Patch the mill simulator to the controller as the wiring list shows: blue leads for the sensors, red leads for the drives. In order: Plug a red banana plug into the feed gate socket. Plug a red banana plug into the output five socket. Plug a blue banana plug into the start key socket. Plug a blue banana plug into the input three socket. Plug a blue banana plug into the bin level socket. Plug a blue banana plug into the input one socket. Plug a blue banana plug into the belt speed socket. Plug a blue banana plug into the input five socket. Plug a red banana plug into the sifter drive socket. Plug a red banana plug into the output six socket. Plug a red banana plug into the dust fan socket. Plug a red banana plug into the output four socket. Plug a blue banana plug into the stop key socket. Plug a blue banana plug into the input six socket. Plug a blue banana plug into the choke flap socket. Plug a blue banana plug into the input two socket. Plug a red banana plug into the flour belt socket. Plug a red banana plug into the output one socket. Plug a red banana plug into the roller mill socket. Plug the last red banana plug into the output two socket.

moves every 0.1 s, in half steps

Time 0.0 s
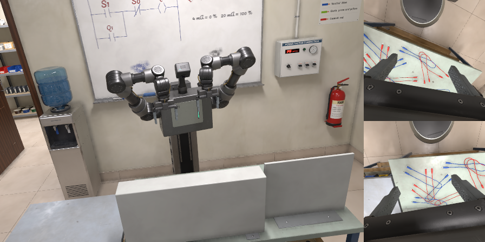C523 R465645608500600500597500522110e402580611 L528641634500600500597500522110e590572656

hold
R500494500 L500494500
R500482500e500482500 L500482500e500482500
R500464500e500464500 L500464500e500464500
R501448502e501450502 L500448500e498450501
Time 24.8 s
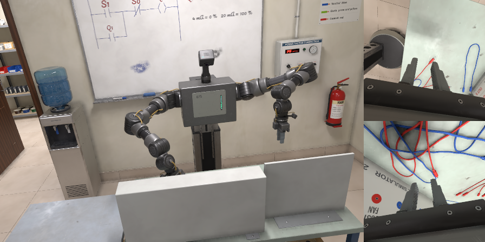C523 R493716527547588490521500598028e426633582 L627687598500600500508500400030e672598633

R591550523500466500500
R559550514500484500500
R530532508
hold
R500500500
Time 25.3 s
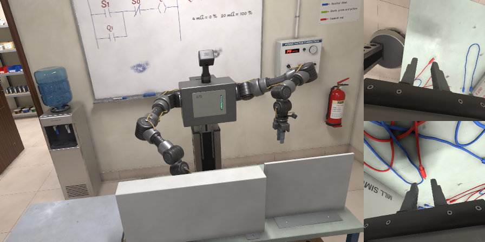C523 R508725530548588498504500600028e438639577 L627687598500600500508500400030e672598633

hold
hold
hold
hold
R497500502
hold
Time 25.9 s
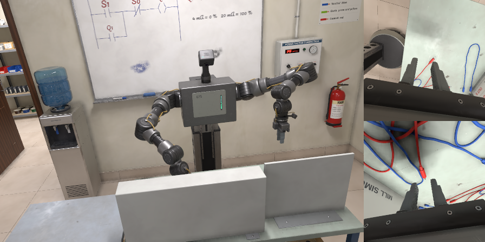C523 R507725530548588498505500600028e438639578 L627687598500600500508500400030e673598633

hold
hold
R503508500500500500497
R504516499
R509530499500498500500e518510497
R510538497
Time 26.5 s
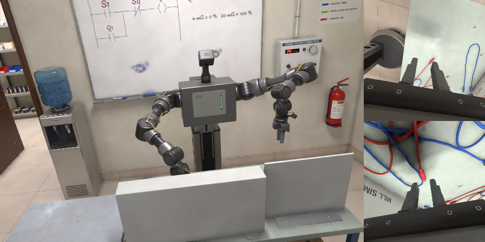C523 R508728530548588498504500600025e439641577 L627687598500600500508500400030e672598633

R510540500
R506534501
R502522499
R500514500
hold
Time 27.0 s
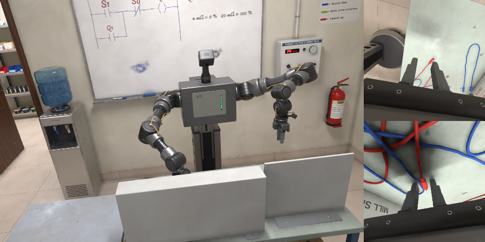C523 R509735530548588498504500600025e442645577 L627687598500600500508500400030e672598633

hold
hold
R500500500500500500475
hold
hold
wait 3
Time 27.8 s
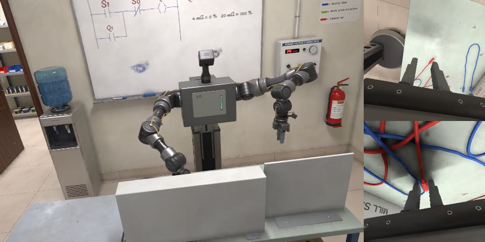C523 R509736530548588498504500600014e443645577 L627687598500600500508500400030e672598633

hold
hold
hold
hold
hold
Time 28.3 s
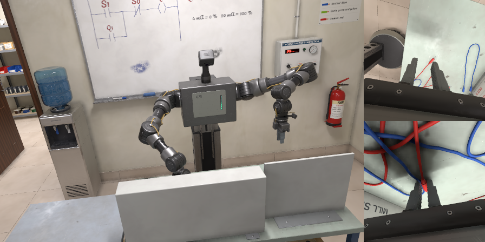C523 R509736530548588498504500600013e443645577 L627687598500600500508500400030e672598633

hold
hold
hold
hold
hold
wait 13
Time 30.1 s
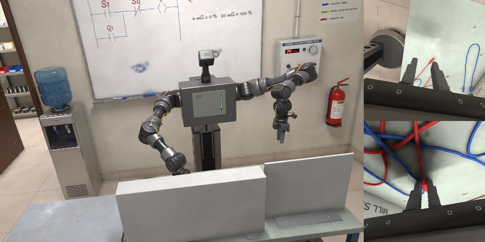C523 R509736530548588498504500600013e443645577 L627687598500600500508500400030e672598633

hold
hold
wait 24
R500498500500500500515
hold
hold
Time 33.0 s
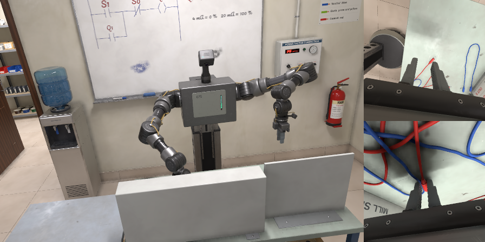C523 R509735530548588498504500600016e443645577 L627687598500600500508500400030e672598633

hold
hold
hold
R498498501
R498490501
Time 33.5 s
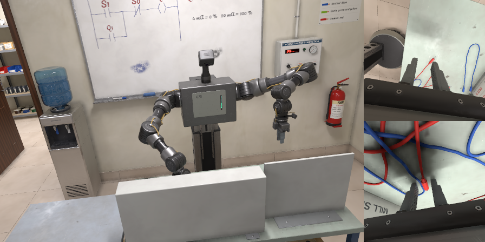C523 R509735530548588498504500600028e442645577 L627687598500600500508500400030e672598633

R496478501
R493462500
R490452500
R492456499
R494470502
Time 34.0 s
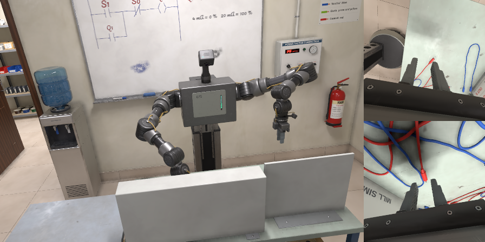C523 R508727530548588498504500600028e439640577 L627687598500600500508500400030e672598633

R498484501
hold
R500500500
hold
R498500501500500500486
R492504503
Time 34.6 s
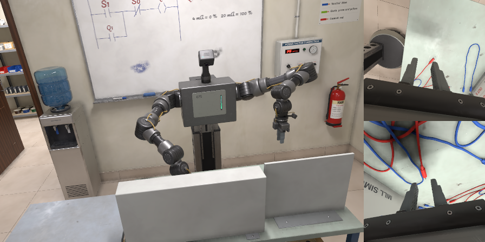C523 R507725530548588498504500600027e438639577 L627687598500600500508500400030e672598633

R482510503
R468520506
R453530510500502500500
R451536511
R466536508499502498500
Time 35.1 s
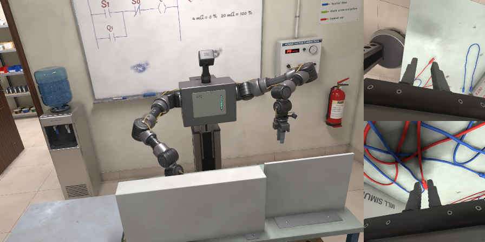C523 R499730532548588498505500600014e432642580 L627687598500600500508500400030e673598633

R484530505
R494524502500500500513
R499512496
R500506490500500500526
R499500486
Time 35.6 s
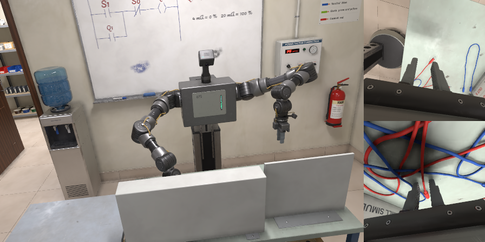C523 R497735531549587498505500600028e432645580 L627687598500600500508500400030e673598633

R498500484
R499500488
hold
R502494499
R500486500500500500495
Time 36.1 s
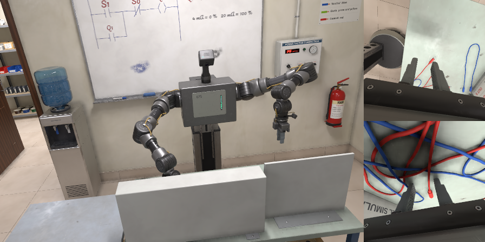C523 R497735529549587498505500600040e434645580 L627687598500600500508500400030e672598633

R508476501
R520472503500500500491
R538474505e516480491
R554482506500500500495
R555490507
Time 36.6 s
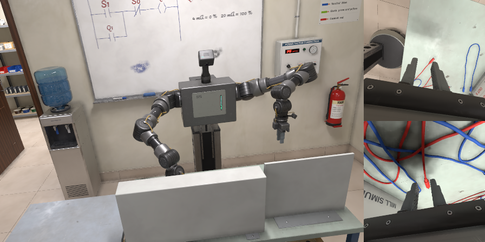C523 R503730530549587497505500600025e436641578 L627687598500600500508500400030e672598633

R542494504
R524496502
R510498500
hold
hold
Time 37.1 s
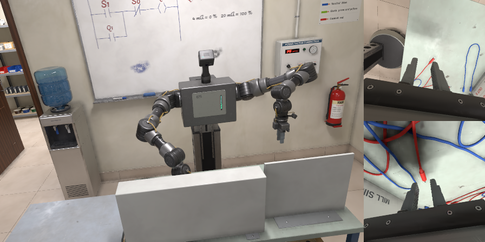C523 R509729530549587497505500600025e440641577 L627687598500600500508500400030e672598634

R500502500500500500497
R501510502500500500497
R500518503
R500526503
R500528500
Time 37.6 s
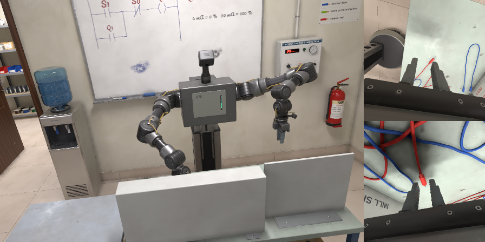C523 R509733531549587498505500600022e440643577 L627687598500600500508500400030e672598634

R502524499
R500516500
hold
hold
hold
R500498500498500501477
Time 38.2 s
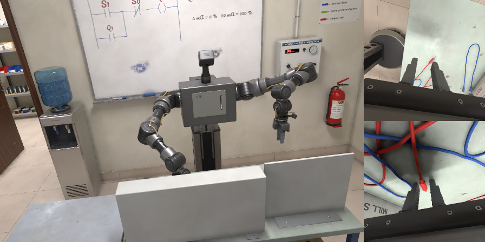C523 R509736531549587497505500600022e441646577 L627687598500600500508500400030e672598634

hold
R500500500
hold
hold
hold
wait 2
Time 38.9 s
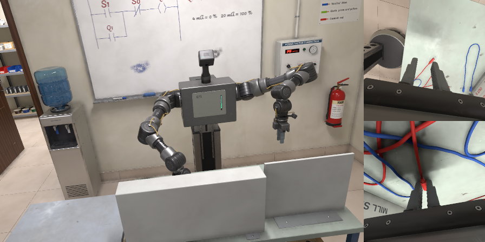C523 R509735531548588497505501600011e441646577 L627687598500600500508500400030e672598634

R489470498500512500500
R474438494501526502500
R445412486501540502500
R421410483501548502500e418448527
R399414480501558502500e412446535
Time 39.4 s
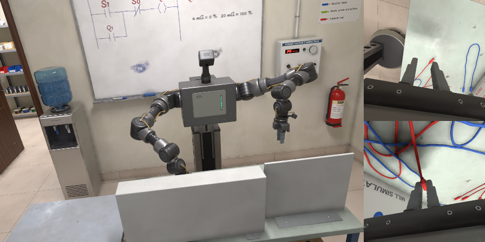C523 R500721528545588486529501596011e429638581 L627687598500600500508500400030e673598634

R387420478501562502500
R381426473501566502500
R379428470501566502500
R382428467500566500500
R382426464499568498500e456460535
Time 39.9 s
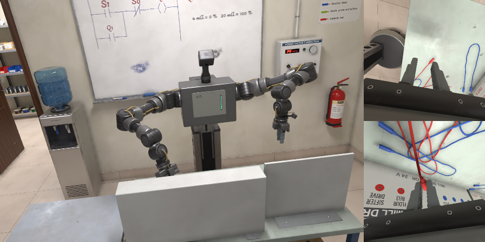C523 R471703522531588465575500566011e410628591 L627687598500600500508500400030e673598633

R384426463497566500500
R382426464497564500500
R385430465497560500500
R391438463497554500500
R418456458497542500500
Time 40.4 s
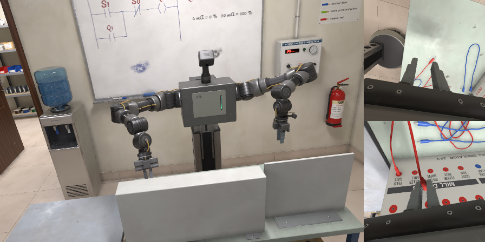C523 R443685513510587452598500520011e404620597 L627687598500600500508500400030e672598634

R445474456498530501500
R475490469
R492498486
hold
hold
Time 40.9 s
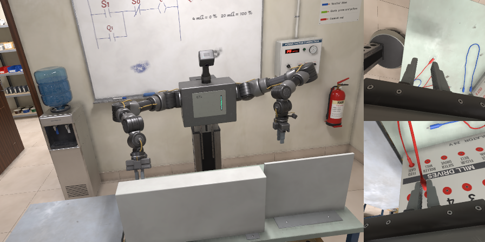C523 R436682507503587451600500507011e406619595 L628687598500600500508500400030e672598634

hold
hold
R502500499
R502500499
hold
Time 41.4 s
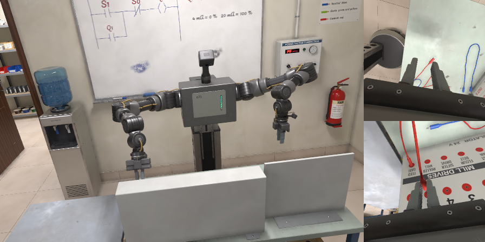C523 R436682507503587451600500507011e406619595 L627687598500600500508500400030e672598634

hold
hold
R502500499500502500500
Re502494499
hold
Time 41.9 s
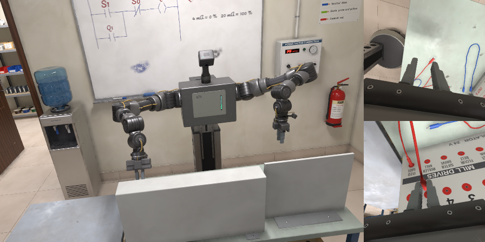C523 R436682507503587451600500506011e407619595 L627687598500600500508500400030e672598633

hold
hold
hold
hold
hold
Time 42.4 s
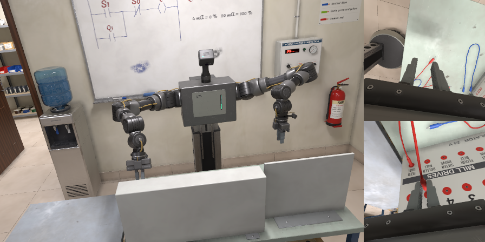C523 R436682507503587451600500506011e407618595 L627687598500600500508500400030e672597633

hold
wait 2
R500498497
R501498494
R503498490
R502498489
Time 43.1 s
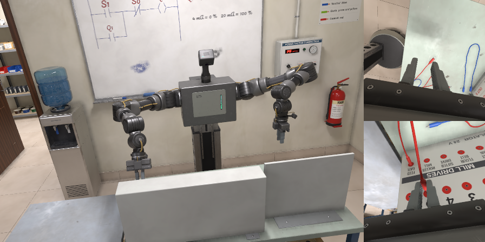C523 R436682506503587451600500506011e407618594 L627687598500600500508500400030e673597633

R501500487
R501500487500498500500
R501500487
R501500487
R499500488
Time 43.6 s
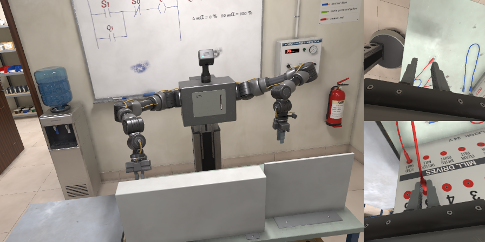C523 R437682502503587451600500507011e410618592 L627687598500600500508500400030e673597633

R501500487
R501498487
R502500486
R501500484
R501500482
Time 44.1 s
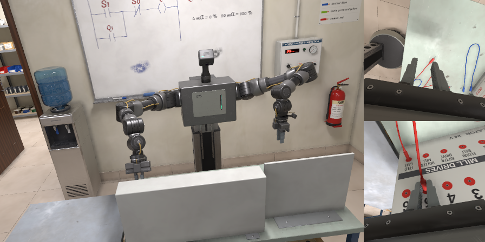C523 R437682500503587451600500507011e413618591 L627687598500600500508500400030e672597633

R501500482
R501500482
hold
hold
hold
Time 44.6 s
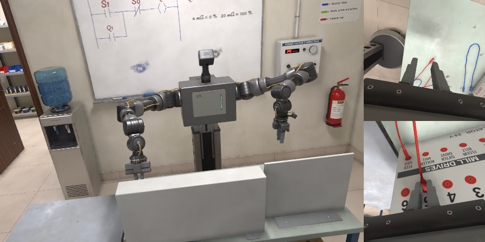C523 R437682499503588452600500507011e414618589 L627687598500600500508500400030e672597633

hold
hold
hold
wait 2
R501500494
R500500500
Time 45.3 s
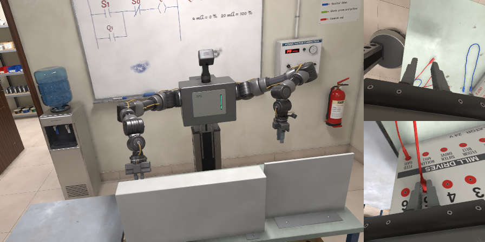C523 R437682499503587452600500507011e414618589 L627687598500600500508500400030e673597633

hold
hold
R500500500
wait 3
R498500501500500500513
hold
